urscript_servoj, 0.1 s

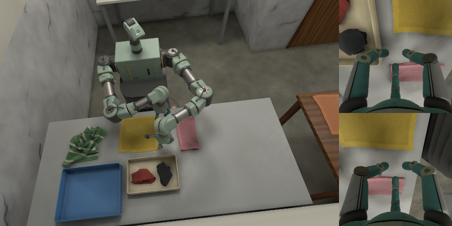R joints 89 -6 -77 101 -139 137 86, 354 95 916, 0 -8 -100, -86 50 -4, 36, tips 0 -26 146, 23 13 147, -23 13 146. L joints 97 26 -90 88 -116 108 -123, 542 99 913, 0 -8 -100, -87 -50 4, 36, tips 0 26 147, 22 -13 146, -23 -13 147. Torso joints 264. Base. Camera 953 159 2029, -48 -1 -88, 9 99 -5
servoj([1.5561, -0.1063, -1.3486, 1.7628, -2.4273, 2.3982, 1.4949]) # right
rq_move(190) # right
set_thumb([0.000, -0.026, 0.146]) # right
set_index([0.023, 0.013, 0.147]) # right
set_middle([-0.023, 0.013, 0.146]) # right
servoj([1.6969, 0.4577, -1.5729, 1.5276, -2.0277, 1.8891, -2.1519]) # left
rq_move(190) # left
set_thumb([0.000, 0.026, 0.147]) # left
set_index([0.022, -0.013, 0.146]) # left
set_middle([-0.023, -0.013, 0.147]) # left
set_torso([0.264])
set_base([0.000, 0.000, 0.0000])

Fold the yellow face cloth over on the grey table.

servoj([1.5578, -0.1142, -1.3521, 1.7513, -2.4274, 2.3975, 1.4920]) # right
set_thumb([0.000, -0.027, 0.147]) # right
set_index([0.023, 0.013, 0.146]) # right
set_middle([-0.023, 0.013, 0.147]) # right
servoj([1.6951, 0.4653, -1.5717, 1.5291, -2.0261, 1.8868, -2.1564]) # left
rq_move(191) # left
set_middle([-0.023, -0.013, 0.146]) # left
set_base([0.000, -0.018, -0.0015])
